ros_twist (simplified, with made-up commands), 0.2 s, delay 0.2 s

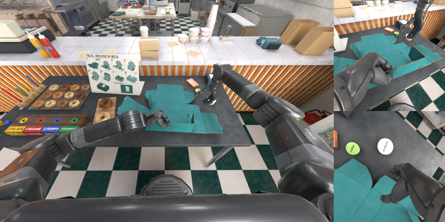R 607 -246 119, 9 67 -74, -6 -74 -67, 70, tips 15 4 124, 21 89 126, 4 89 126, -12 90 122, -28 91 108. L 381 -11 147, -12 -56 -82, -99 14 5, 0, tips 16 -39 122, 21 -51 124, 5 -51 125, -12 -50 121, -27 -49 109. Base. Head -1 51. Camera 72 -1 654, 62 -1 -78, -2 -100 0

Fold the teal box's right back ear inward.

right_twist: {linear: {x: 0.000, y: 0.000, z: 0.000}, angular: {x: 0.00, y: 0.00, z: 0.00}}
right_gripper: {position: 0.070}
right_thumb: {thumb_x: 0.000, thumb_y: 0.000, thumb_z: 0.000}
right_index: {index_x: 0.000, index_y: 0.000, index_z: 0.000}
right_middle: {middle_x: 0.000, middle_y: 0.000, middle_z: 0.000}
right_ring: {ring_x: 0.000, ring_y: 0.000, ring_z: 0.000}
right_little: {little_x: 0.000, little_y: 0.000, little_z: 0.000}
left_twist: {linear: {x: 0.000, y: 0.000, z: 0.000}, angular: {x: 0.00, y: 0.00, z: 0.00}}
left_gripper: {position: 0.000}
left_thumb: {thumb_x: 0.000, thumb_y: 0.000, thumb_z: 0.000}
left_index: {index_x: 0.000, index_y: 0.000, index_z: 0.000}
left_middle: {middle_x: 0.000, middle_y: 0.000, middle_z: 0.000}
left_ring: {ring_x: 0.000, ring_y: 0.000, ring_z: 0.000}
left_little: {little_x: 0.000, little_y: 0.000, little_z: 0.000}
cmd_vel: {linear: {x: 0.000, y: 0.000}, angular: {z: 0.00}}
head: {pan: 0.00, tilt: 0.00}
